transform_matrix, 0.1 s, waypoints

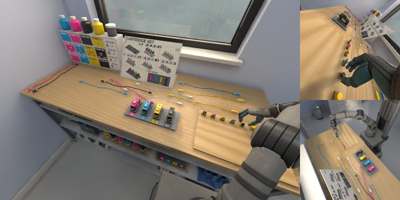R 502 -146 49, 0 0 -100, 37 93 0, 25, tips 13 21 105, 20 58 105, 6 59 106. Base. Camera 15 187 553, 65 25 -72, 36 -93 0
matrix: -0.930 0.369 0.000 0.502 0.369 0.930 -0.001 -0.146 0.000 -0.001 -1.000 0.049; gripper: 0.025; thumb: 0.013 0.021 0.105; index: 0.020 0.058 0.105; middle: 0.006 0.059 0.106
base: 0.000 0.000 0.000

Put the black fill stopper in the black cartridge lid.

matrix: -0.930 0.369 -0.001 0.502 0.369 0.930 -0.001 -0.145 0.000 -0.001 -1.000 0.046; index: 0.020 0.059 0.105
base: 0.000 -0.001 0.000
